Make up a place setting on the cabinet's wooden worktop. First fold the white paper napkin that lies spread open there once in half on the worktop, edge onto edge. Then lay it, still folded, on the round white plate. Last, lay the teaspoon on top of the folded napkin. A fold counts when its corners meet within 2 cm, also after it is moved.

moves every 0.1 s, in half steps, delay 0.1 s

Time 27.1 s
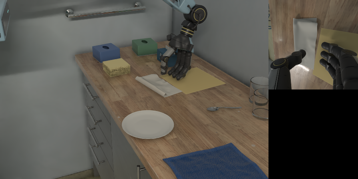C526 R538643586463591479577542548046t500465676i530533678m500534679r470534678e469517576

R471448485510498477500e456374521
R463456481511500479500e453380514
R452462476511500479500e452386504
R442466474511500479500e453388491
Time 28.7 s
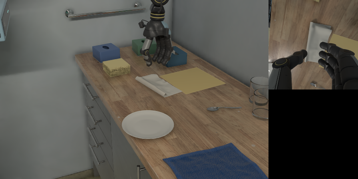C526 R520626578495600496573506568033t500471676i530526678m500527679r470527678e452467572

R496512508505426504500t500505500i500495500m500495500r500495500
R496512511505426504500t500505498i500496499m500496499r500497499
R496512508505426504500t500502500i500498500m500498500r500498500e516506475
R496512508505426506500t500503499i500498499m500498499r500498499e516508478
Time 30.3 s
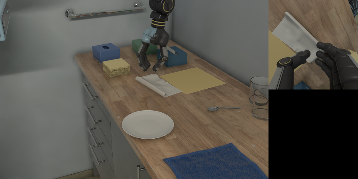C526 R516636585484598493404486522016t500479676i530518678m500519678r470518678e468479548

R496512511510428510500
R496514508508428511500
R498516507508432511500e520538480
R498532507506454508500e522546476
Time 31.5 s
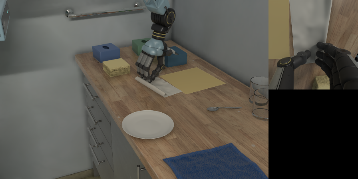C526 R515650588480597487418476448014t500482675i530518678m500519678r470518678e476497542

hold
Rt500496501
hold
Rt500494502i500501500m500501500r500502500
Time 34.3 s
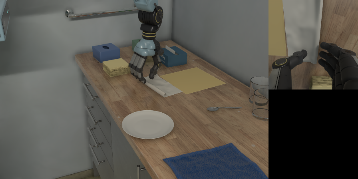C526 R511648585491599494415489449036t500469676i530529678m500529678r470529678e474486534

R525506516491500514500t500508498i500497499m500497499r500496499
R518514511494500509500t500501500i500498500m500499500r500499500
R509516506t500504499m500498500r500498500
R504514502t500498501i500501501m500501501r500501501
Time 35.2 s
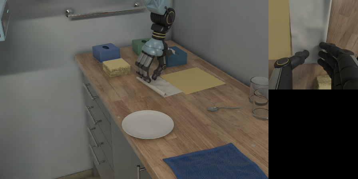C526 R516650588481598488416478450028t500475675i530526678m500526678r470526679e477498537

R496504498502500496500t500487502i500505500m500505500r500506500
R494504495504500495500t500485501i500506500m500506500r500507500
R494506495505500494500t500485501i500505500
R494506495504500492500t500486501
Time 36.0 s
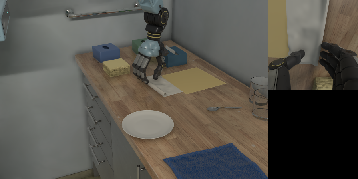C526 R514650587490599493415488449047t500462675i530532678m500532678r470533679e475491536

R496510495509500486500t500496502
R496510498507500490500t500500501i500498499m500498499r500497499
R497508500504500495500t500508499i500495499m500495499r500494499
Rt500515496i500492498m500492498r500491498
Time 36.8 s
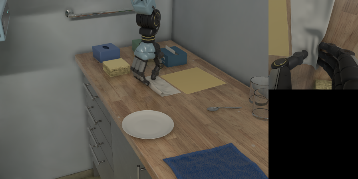C526 R513651587500600500414500448029t500473673i530525676m500525677r470524677e474486537

Rt500498502i500500501m500499501r500500501
Ri500500501m500499501r500500501
Rt500497502
R499500498496500505500t500494502i500503501m500503501r500503501
R498498497494500512500t500488502i500512501m500512501r500512501
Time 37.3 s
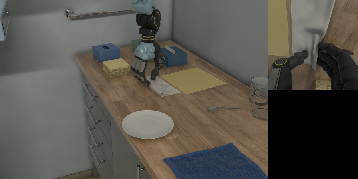C526 R513651587500600500414500448026t500473674i530523677m500523678r470523677e473486537

R495498496494500512500t500483501i500518500m500519500r500518500
R494500495t500483501i500517500m500517500r500517500
R492504496t500485501
R491504494t500488500m500505500
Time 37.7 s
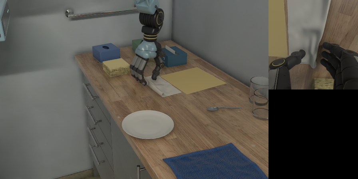C526 R513650586494600497415493448054t500461675i530539678m500539678r470539678e474488535

R491504494t500490500
R492504496500502500500t500492500
R492504496
R494504495t500496501
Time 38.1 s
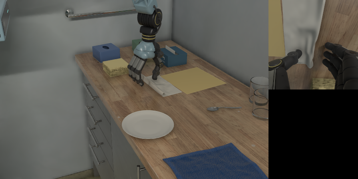C526 R511650585495600497414494449068t500452675i530543678m500543678r470543678e474487535

R495502496t500498501
Rt500500501
R499504498t500502501
Rt500503501
Rt500504500
R499502498494500509500t500505500
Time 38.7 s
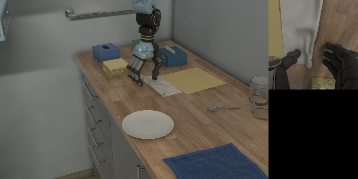C526 R510650585495600497414495449071t500449676i530543678m500543678r470543678e474486535

R500498500489502518500t500506500
R500494503483504528500
R500492503483504533500t500505500
R498492501481504535500
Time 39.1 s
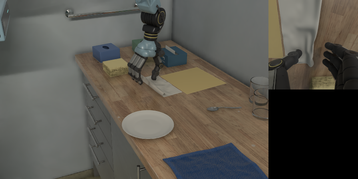C526 R510649585486599491415483451067t500453676i530543678m500543678r470543678e475490534

R498492501483504533500
R498494501485504529500
R498494501487502525500
R498496501492502516500t500499500
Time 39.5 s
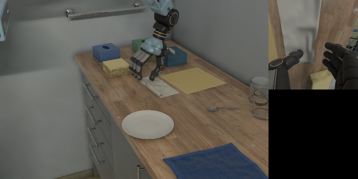C526 R510647585464591481420459457063t500457676i530543678m500543678r470543678e478502538

hold
R497500500498500501500t500498500
Rt500497500
Rt500501500i500499500m500499500r500499500
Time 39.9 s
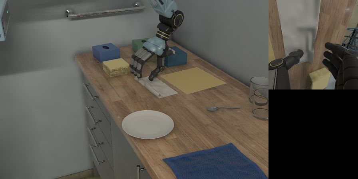C526 R509646585458588478422452459064t500457676i530543678m500543678r470543678e479507540

R503502500498500501500t500505500i500496500m500495500r500495500
R504504502498500504500t500508500i500492500m500492500r500492500
R505504504t500511500i500489500m500489500r500490500
R505504504498500504500t500512500i500488500m500489500r500489500
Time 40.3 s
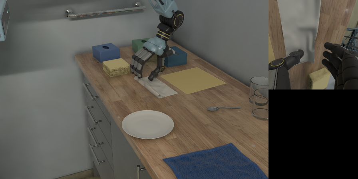C526 R510646585457587477423451460057t500460676i530540678m500540678r470540678e479508541

R507502502t500512500i500488500m500488500r500488500
R507504502498500504500t500512500i500489500m500488500r500488500
R504504502t500511500i500489500m500488500r500488500
R504504502498500504500t500502500i500499500m500499500r500499500
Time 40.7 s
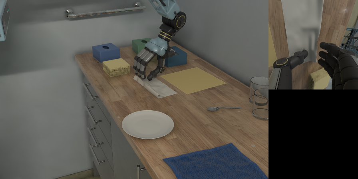C526 R511647586454586476424448460029t500473676i530526678m500526678r470526678e479512542

R505502504t500508498i500495499m500496499r500496499
R505504504498500504500t500502500i500498500m500497500r500497500
R504504502t500503500i500495500r500495500
R504504502t500503500i500499500m500498500r500498500
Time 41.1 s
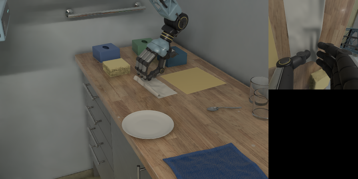C526 R512648586452584475425446461016t500480675i530520678m500520678r470520678e480515544

R504502502t500511496i500494498m500494498r500495498
R504504502500500497500t500500501i500498500m500499500r500499500
R504504502502500496500
R504504502502500496500t500495502i500501501
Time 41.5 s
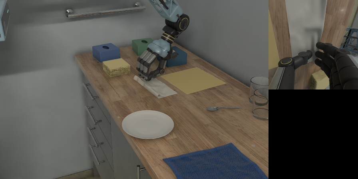C526 R513649587452584475425446461006t500486674i530516677m500515677r470516677e480517544

hold
hold
hold
R496502498507500487500t500499500
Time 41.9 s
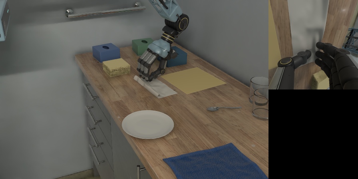C526 R513649587454585475425447461012t500482676i530517678m500517678r470517678e480516544

R494504495514500472500t500498500
R490502493518500464500t500497501
R491504494517500467500t500496501
R496502498511500482500
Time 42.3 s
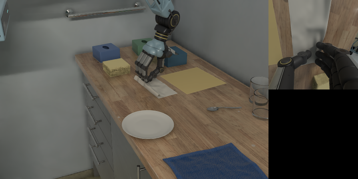C526 R512650586471594484416467456011t500483675i530517678m500517678r470517678e479504539

R499502498t500496502
R500502500502500499500t500496502
hold
hold
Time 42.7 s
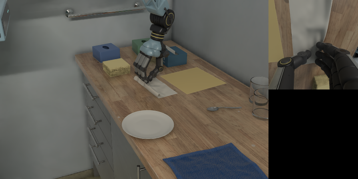C526 R512650586477596488415474455012t500482675i530517678m500517678r470517678e477498536

Rt500495502
R496504498502500493500t500491502i500504500m500504500r500504500
R492504496507500487500t500486501i500508500m500508500r500507500
R491504494507500487500t500483501i500509500m500509500r500508500
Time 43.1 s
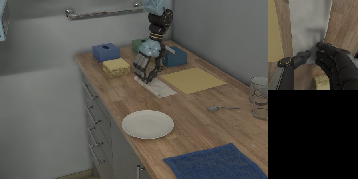C526 R512650586480597489414477455015t500480676i530518678m500519678r470519678e477496536

R492506493506500488500t500484501m500506500r500506500
R494506495504500492500t500487501
R492504496502500496500i500501500
R495504496500500497500t500494501m500499500r500499500
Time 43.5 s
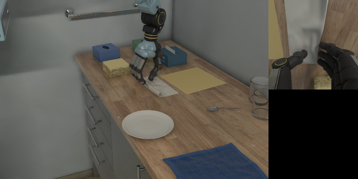C526 R510650585488599494412487454034t500469675i530526678m500526678r470526678e475490535

Rt500504499i500498499m500497499r500497499
R499506498500500500500t500512498i500495499m500495499r500495499
Rt500502500i500500501m500501500r500501500
Ri500501501m500501501r500501501
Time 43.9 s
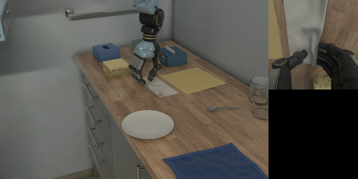C526 R510650585490599494412488454027t500473674i530523677m500523677r470523677e475488535

Rt500502500i500498500m500497500r500497500
Rt500507499i500495499m500494499r500494499
R500502500t500506499r500495499
R497500500500500503500t500501500i500500499m500501500r500501500
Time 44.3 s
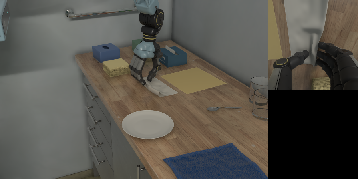C526 R510651585490599494412488454021t500476674i530522678m500520677r470520677e475489535

R496498498498500504500t500492502i500508501m500509501r500509501
R496496498496500505500t500487502i500512501m500514501r500513501
R496496498496500508500t500487502i500511501r500512501
R497498500496500508500t500489501r500507500
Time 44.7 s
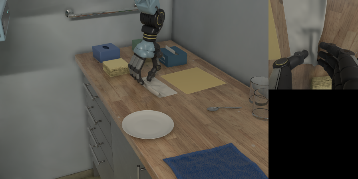C526 R509650585487599493413485454035t500471675i530529678m500529678r470529678e475489535

R498498497496500508500t500491501
R499500498t500492501
hold
hold
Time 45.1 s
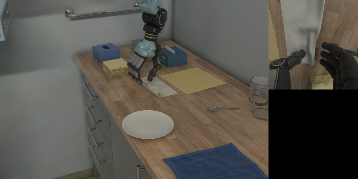C526 R508649584483598491413480454047t500463675i530533678m500533678r470533678e476491534

Rt500496501
R500502500t500498501i500498500m500498500r500498500
R503490500500500500500t500504501i500494500m500494500r500495500
R506478501500500497500t500508501i500491500m500491500r500491500
R508470501504500495500t500512500i500489500m500489500r500489500
R510466503506500491500t500513500i500489500m500489500r500489500
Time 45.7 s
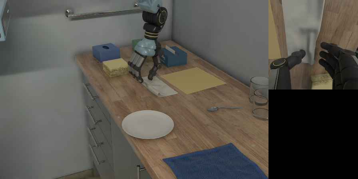C526 R509647585484598491413481454040t500465676i530529678m500528678r470529678e475489534

R510470500506500488500t500512500i500494500m500494500r500495500
R510474500506500488500t500506500i500495500m500495500r500495500
R504484499504500492500t500501500i500499500m500499500r500499500
Rt500505498i500496499m500496499r500496499
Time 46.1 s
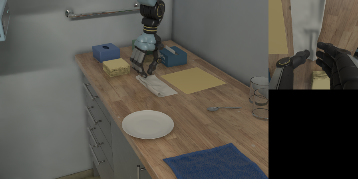C526 R511641585491599495412490454017t500478676i530519678m500519678r470520678e472481532

Rt500502500i500498500m500499500r500499500
Rt500504498i500498499m500498499r500498499
R501502502t500506498i500497499m500497499r500497499
R509512506502500499500t500500501i500501500m500501500r500499500
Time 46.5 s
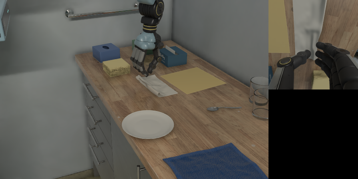C526 R511640585493600496412492453012t500481676i530516678m500516678r470517678e472480532

R519522508502500496500t500499501i500501501m500501501
R524530509r500501501
R524530509502500496500
R515532506
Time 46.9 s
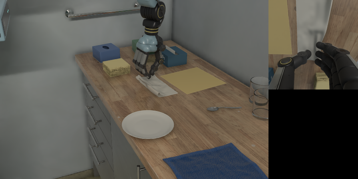C526 R515644587494600497412493453012t500482676i530517678m500517678r470517678e473484534

R506528501
R500522500
R500516500
R500508500
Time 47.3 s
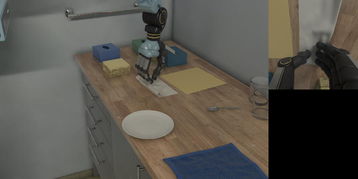C526 R517650587495600497412495453012t500482676i530517678m500517678r470517678e475489535

hold
Rt500498501
hold
Rt500496501i500502500m500502500r500501500
R496504498t500492501i500505500m500505500r500505500
R495502496t500487501i500508500m500508500r500508500
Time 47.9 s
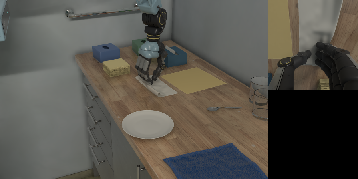C526 R517651587496600498412495453012t500482675i530517679m500517678r470517678e475490535

R492502496500502500500t500482501i500510500m500510500r500511500
R492504496t500482501i500509500m500509500r500509500
R493504498500500500500t500484501
R495504496
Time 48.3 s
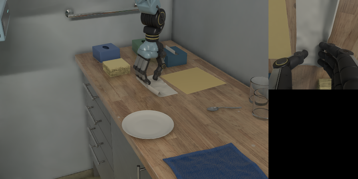C526 R515651587496600498411496454034t500470675i530527678m500527678r470527678e475489535

R495504496500500500500
R494504495t500501500i500497499m500497499r500498500
R495504496t500509499i500494499m500495499r500495499
R495504496t500517496i500491498m500492498r500492498
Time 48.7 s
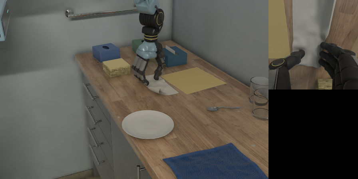C526 R514651586497600499411497454045t500462676i530529678m500529678r470529678e474487535

Rt500521494i500491497m500491497r500491497
Rt500513497i500494499m500493499r500494499
Rt500504500
Rt500498502m500499501r500499501
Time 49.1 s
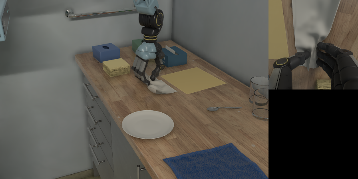C526 R514651586497600498411496454017t500480671i530520676m500520676r470520676e474488535

Rt500496503i500500501m500500501r500500501
hold
Rt500497502r500500501
hold
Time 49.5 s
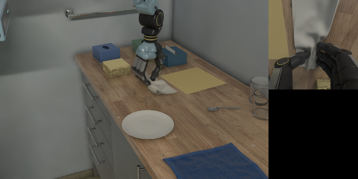C526 R514651586497600498411496454018t500478674i530519677m500519677r470520677e474488535

Rt500498501
Rt500498501m500500501
Rt500497501i500500501
Rr500501500
R497500500t500494501i500504500m500504500r500505500
R497498500t500491501i500510500m500511500r500510500
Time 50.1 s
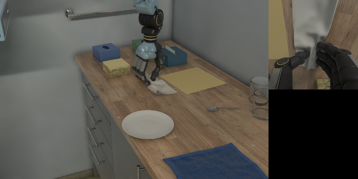C526 R514651586497600498411496454020t500476675i530520678m500519678r470520678e474487535

R497496500t500489501i500513500m500513500r500512500
R499496498t500490501
R499496498t500494500i500506500m500506500
R498494497t500498500
